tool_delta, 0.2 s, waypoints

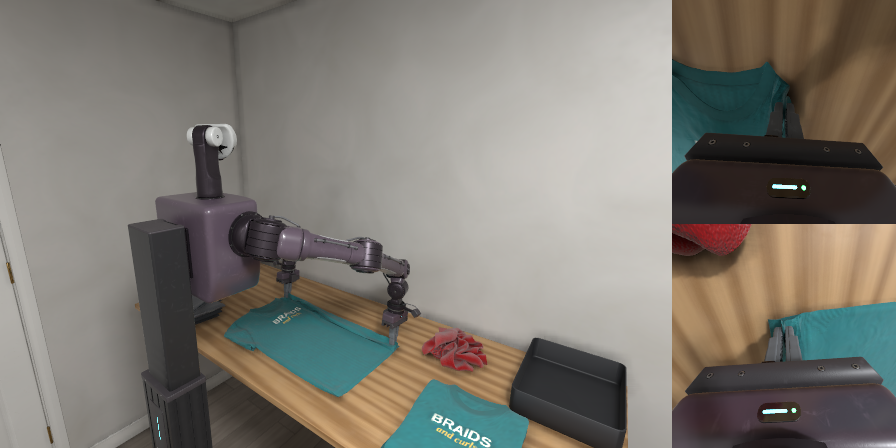R 212 747 1172, -7 100 -7, -66 -10 -75, 4. L -243 748 1578, -7 99 -8, 65 10 75, 4. Base. Camera 779, 0 24 97, 100 0 0

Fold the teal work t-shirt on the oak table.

R500499502501501500502 L500501502500500500496 B500500500
